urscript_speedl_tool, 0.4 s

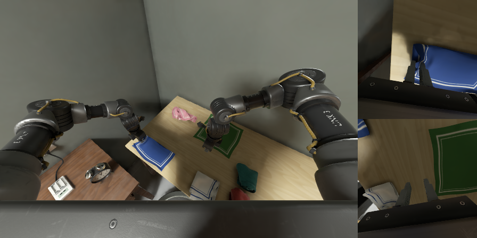R 165 622 284, 0 100 0, 56 0 83, 34. L -249 703 370, 3 100 -2, 82 -3 -57, 12. Base. Head 0 52. Camera 1503, 0 79 61, 100 0 0

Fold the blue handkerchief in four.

speedl(in_tool([0.000, 0.000, 0.000, 0.00, 0.00, 0.00]), a=5) # right
rq_move(177) # right
speedl(in_tool([0.000, -0.012, -0.003, -0.01, -0.01, 0.00]), a=5) # left
rq_move(195) # left
set_base([0.000, 0.000, 0.000])
set_head([0.00, 0.00])
